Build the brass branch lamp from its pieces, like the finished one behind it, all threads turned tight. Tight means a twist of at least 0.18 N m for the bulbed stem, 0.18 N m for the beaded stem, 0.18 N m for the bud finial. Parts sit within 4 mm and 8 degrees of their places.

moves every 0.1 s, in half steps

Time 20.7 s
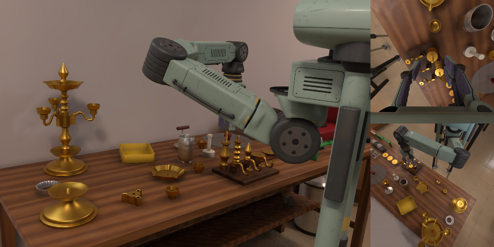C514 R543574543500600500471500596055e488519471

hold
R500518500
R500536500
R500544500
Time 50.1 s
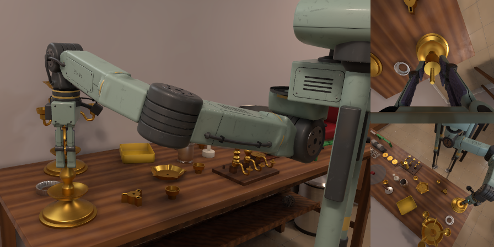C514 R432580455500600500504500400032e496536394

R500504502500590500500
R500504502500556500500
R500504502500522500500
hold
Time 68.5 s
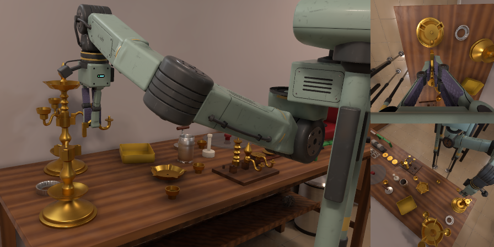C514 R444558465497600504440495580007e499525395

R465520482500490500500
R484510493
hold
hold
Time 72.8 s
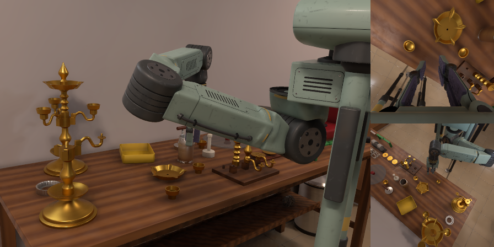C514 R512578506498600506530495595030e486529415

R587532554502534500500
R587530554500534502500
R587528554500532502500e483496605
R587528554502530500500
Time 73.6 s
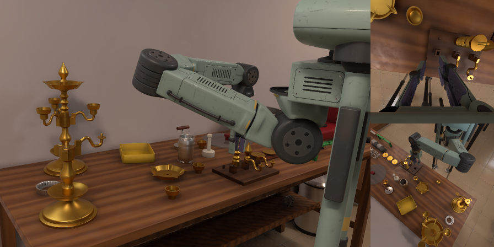C514 R551591530499600507568496573030e483525462

R584524552502520500500e529504611
R572520547502516500500e530508593
R554514536502512500500
R531508523502508500500
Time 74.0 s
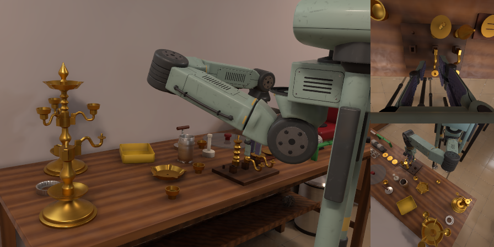C514 R565595539499600507576496565030e490525483

R514502509
hold
R500500500
hold
hold
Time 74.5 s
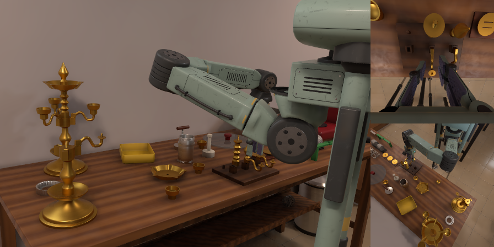C514 R566595539500600508576495565030e491526485

R498514502
R498530502
R500540502
R500540504
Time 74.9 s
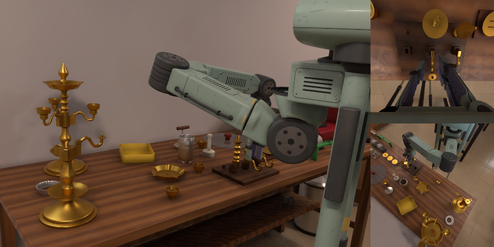C514 R566601540499600508576495565030e491528486

R500530502
R500518502
R500510500
hold
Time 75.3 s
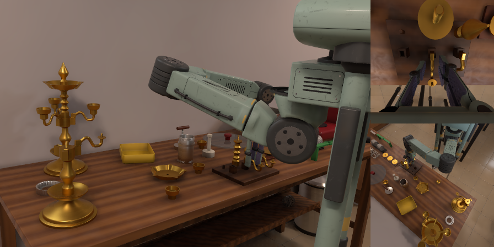C514 R566605540500600508576495564030e491530487

R500500500
hold
hold
R500500500500502500500
R502500500500502500470
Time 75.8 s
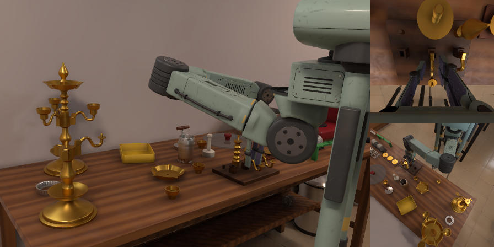C514 R566606540500600508577495564030e491530487

hold
hold
hold
hold
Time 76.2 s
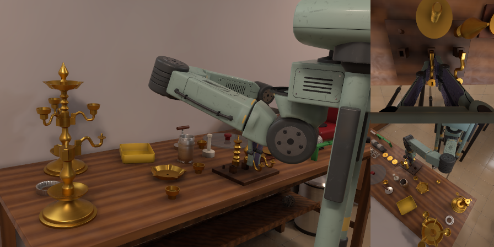C514 R566606540500600508577495564007e491530487

hold
hold
hold
R500494500
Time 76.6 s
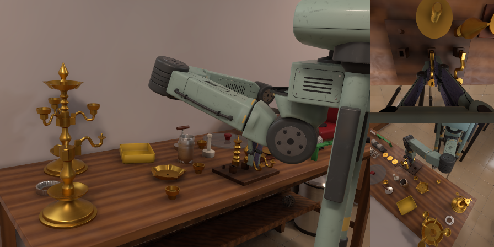C514 R566605540500600508577495564007e491530487

R500472500
R498446498
R492426494498502500500
R483422489
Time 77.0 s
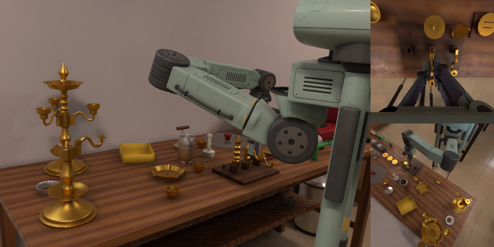C514 R565593539500600508577495563007e491525484

R465432474498504500500e482484447
R444454458500508500500e469504425
R425466445498510500500e462514404
R417474440498510500500e465522393
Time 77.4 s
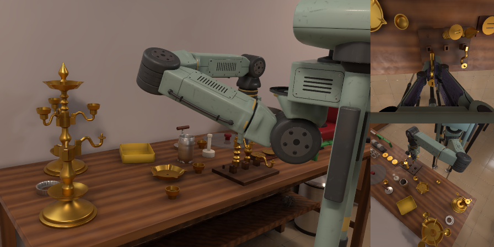C514 R552582530500600508581495559007e485525468

R415476438498510500500
R415476438496510500500
R411474436496510500500
R413476436498510500500
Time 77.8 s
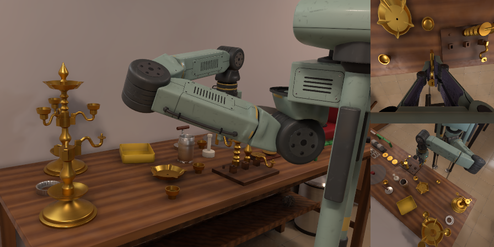C514 R533577516501600507585495553007e480531443

R413476436498512500500e507520390
R411476436496512500500e519504391
R413474438496510500500e529490395
R411474436498510500500e539482398
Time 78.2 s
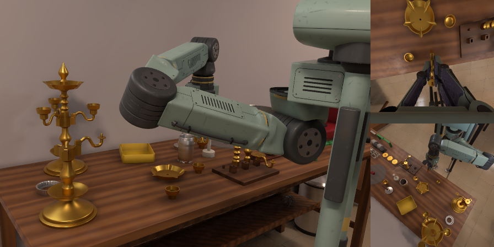C514 R514571502503600505589495545007e484533419

R413474436498510502500e546474406
R413474436498510502500e542486420
R413474436498512500500e545482430
R413476438498512500500e541484442
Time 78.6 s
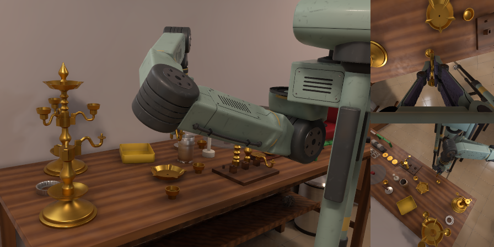C514 R495566488503600504593496538007e493529400

R413474438498510500500e542476452
R413474438498510500500e532486463
R415474440498510500500e529482473
R413476438498510500500e527478479
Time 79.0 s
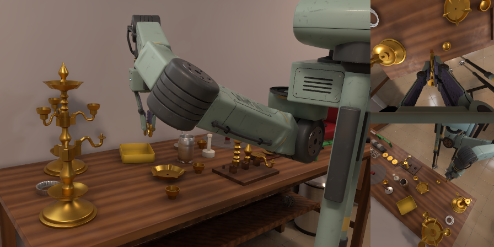C514 R476560475504600503595495531007e501526392

R413474436498510502500e517488485
R415476438498510502500e508496494
R413480440498510500500e510482500
R411482438498512500500e506478506
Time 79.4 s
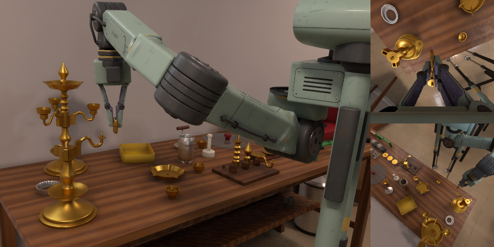C514 R457555461505600502597494523007e504523390

R413492438498510502500
R413506440498508502500
R417520444498508502500
R428530449498508502500
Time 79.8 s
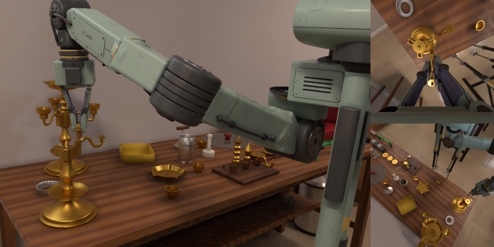C514 R439557447505600501598495517007e502524391

R448526464
R469518481
R486510495500502500500
hold
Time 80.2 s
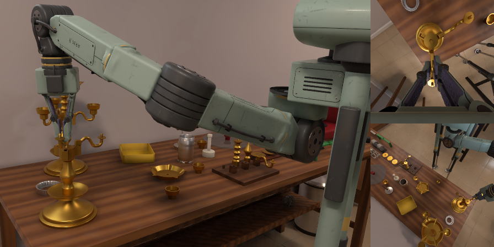C514 R433560443505600501599495515007e500527392

hold
R500500500
hold
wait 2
R500510500500498500500e506490498
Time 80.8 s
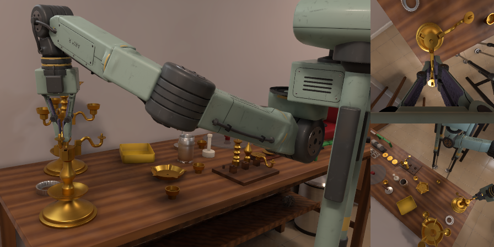C514 R433560443505600501599495515007e500527392

R500524500e512484495
R500530500e510494494
R500530500
R500526502
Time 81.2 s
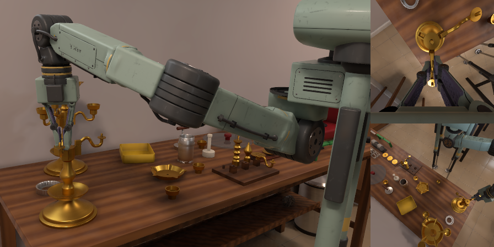C514 R433566443505600501599495516007e501526391

R500520502
R500510502500498502500
hold
R500500502500500500500
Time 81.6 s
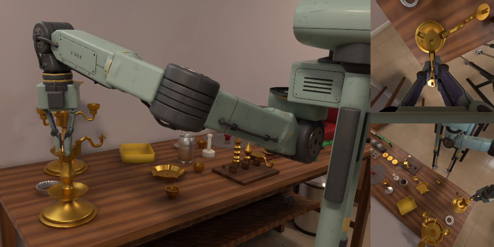C514 R433569443504600500599496516007e502527390

hold
R500500502500500500515
hold
hold
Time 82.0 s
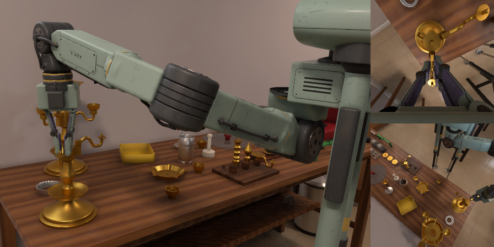C514 R433569443505600500599495516013e501527390

hold
hold
hold
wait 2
R500472500
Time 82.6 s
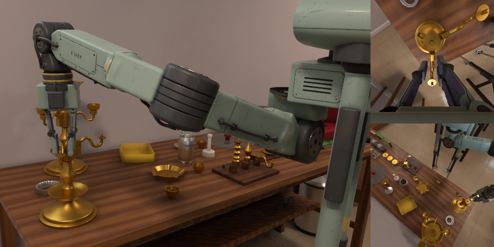C514 R433569443505600500599495516022e501527390

R500444502500500500508
R508436506
R519442513500498500500
R537466528502496500500
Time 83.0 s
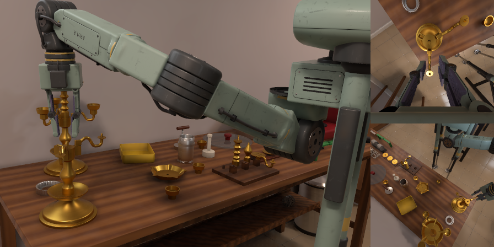C514 R435556445504600501598495517030e502521393

R554492542502494500500
R570512553500492500500
R583522562500490500500
R587526564502488500500
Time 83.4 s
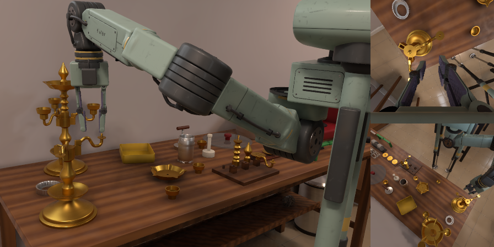C514 R450557456503600501597496522030e506519390

R589526564502488500500
R589526564502490500500
R587526564502490498500
R587526564502490498500e482516507
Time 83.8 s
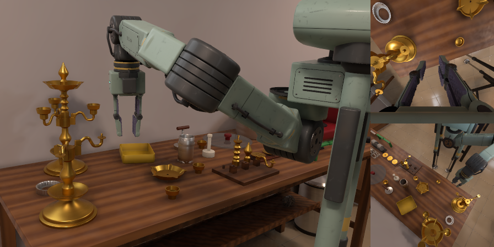C514 R469563470503600502595497530030e508517389

R589526566502490500500e477518513
R587528564502490500500e479504521
R589526566502490498500e467514530
R589526566502490498500e460518538
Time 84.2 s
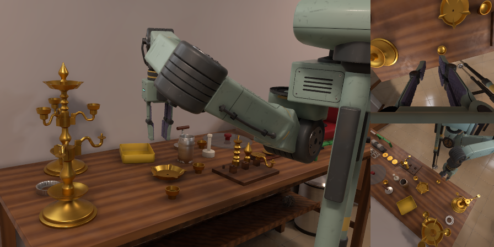C514 R488569484502600503593497538030e502520394

R587526566502490500500e452524548
R589526566502490500500e457508558
R587526564502490500500e457506566
R585526564502490500500e455508578
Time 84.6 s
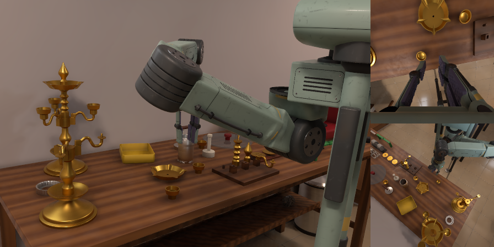C514 R508575498501600504589497545030e493522407

R585526566504490498500e456512590
R587526564502490498500e460510600
R589526566502490500500e463512614
R589526566502490500500e473508621
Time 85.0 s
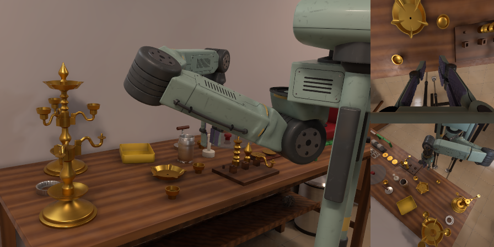C514 R527580512501600505586497551030e484523429

R587526566502490500500e486500623
R587524564504490500500e494512628
R587524566504490500500e504510628
R589526566502490498500e520500629
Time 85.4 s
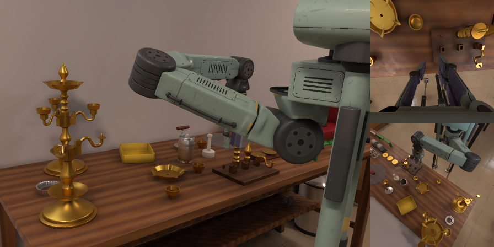C514 R546586526500600506582496558030e483524458

R585524564502492500500e526516627
R587524566502494500500e534522627
R587526566502494500500e545510616
R581524560502494500500
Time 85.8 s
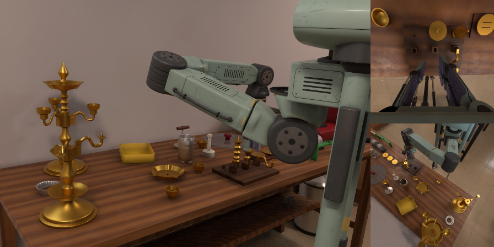C514 R566592540499600506579496562030e491527485

R573520555502494500500
R552514542
R533508529504498498500
R513504513
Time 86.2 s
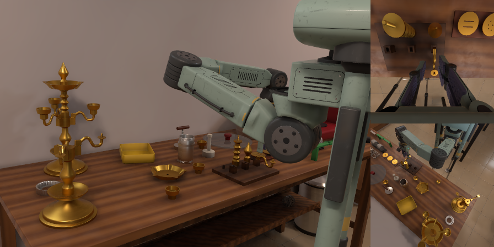C514 R578595549499600507577496564030e500526499

hold
R500500500
R500500500500500500500
hold
hold
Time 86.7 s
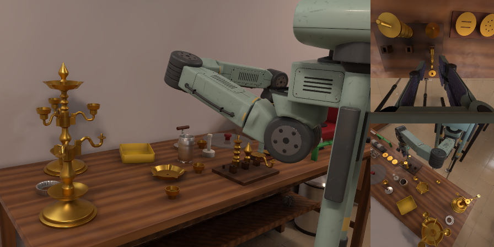C514 R578595550500600508577495564030e501527500

R500514500
R500530502
R500540502
R500540502
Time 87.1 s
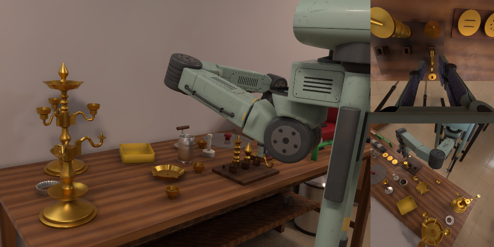C514 R578601550500600508576495564030e501529501

R500532502
R502520502
R500510500
hold
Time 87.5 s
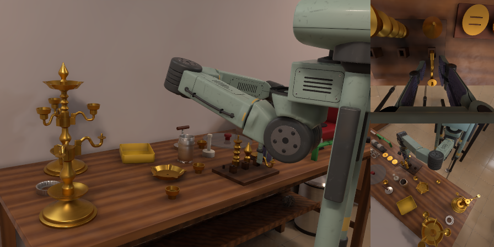C514 R579606550500600508577495564030e501531502

hold
hold
hold
R500500500500498500470
hold
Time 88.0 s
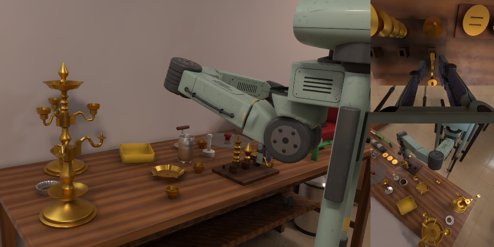C514 R578606550500600508576495565028e501531502

R500500500500500500500
hold
hold
hold
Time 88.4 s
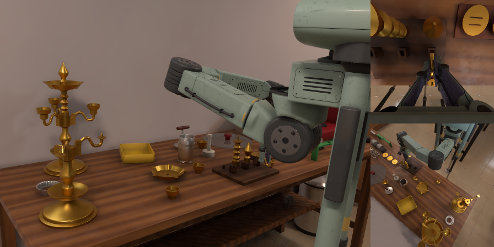C514 R579606550500600508576495565007e501531502

hold
hold
hold
hold
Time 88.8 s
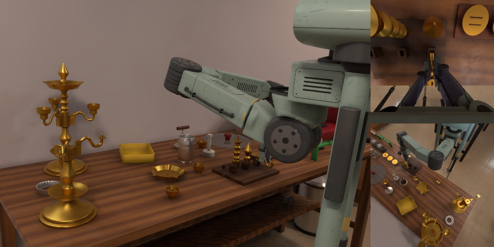C514 R579606550500600508576495564007e501531502

R500486500
R500460500
R498430500
R496406496500504500500e497472482
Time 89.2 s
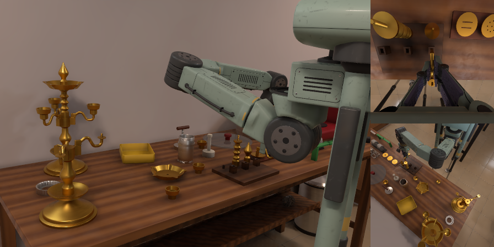C514 R578595550500600508576495564007e501527500

R484400491498510500500e487498483
R467400483498516502500e479502473
R451414472498524502500e472496457
R438430463498532504500e466496446
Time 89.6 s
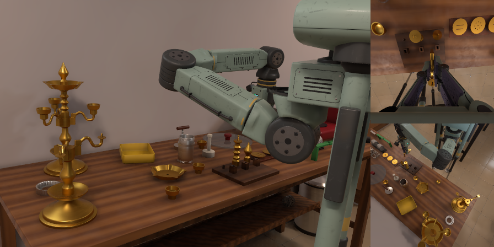C514 R570574546500600508585496552007e496526493

R428444459496538504500e463492434
R426456459496538502500e465494430
R426458457496538502500e465506432
R426460457496538504500e469512435
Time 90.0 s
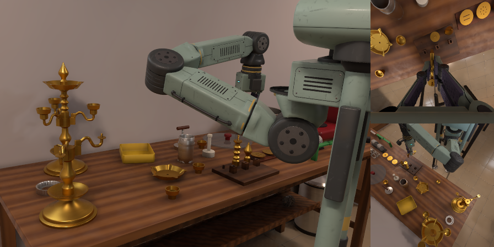C514 R555564536500600506596498527007e488526478

R426460459496538504500e475500429
R426458457496538502500e482480417
R426458457498538502500e486482419
R426458459498538504500e490484418
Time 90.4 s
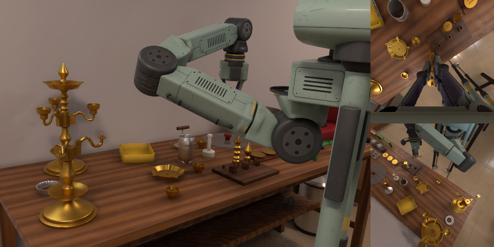C514 R539555527500600505600500498007e484524461

R428460459496538502500e498478420
R428460459496538502500e503478424
R428462459498536502500e507480424
R426466457498536502500e511482425
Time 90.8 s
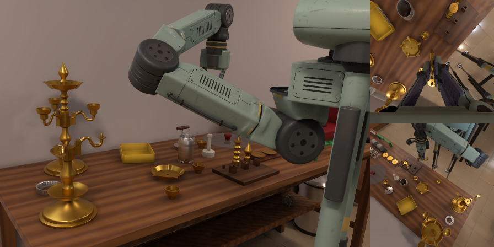C514 R523547518500600503596501471007e484520444

R428472459498538502500e511488433
R426478457496538502500e513488435
R424482457496538502500e515486435
R426486457498538502500e515492441
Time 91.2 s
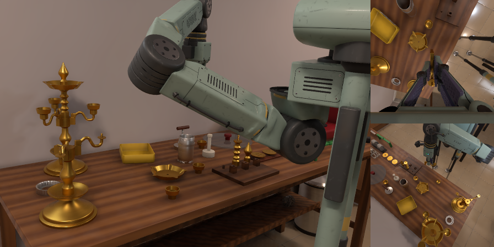C514 R506542509500600502583501445007e487518429

R426490457498538502500e518494445
R424494457498536502500e512504453
R424498457498536502500e512502457
R422504455498538502500e518496455
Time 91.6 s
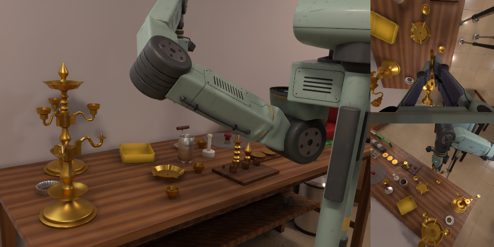C514 R489541499499600501565501424007e489518418

R424508455496538502500e518496459
R422512455496538500500e518494463
R420516454498538500500e511506469
R420516454498538502500e509508474
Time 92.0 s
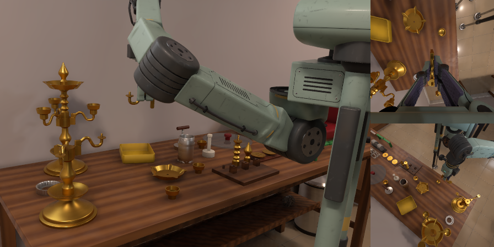C514 R472544489500600499541500409007e493518410

R422516455498538502500e507506480
R422516455498538500500e503510484
R422516455498538500500e507500488
R422516455498538502500e504502492
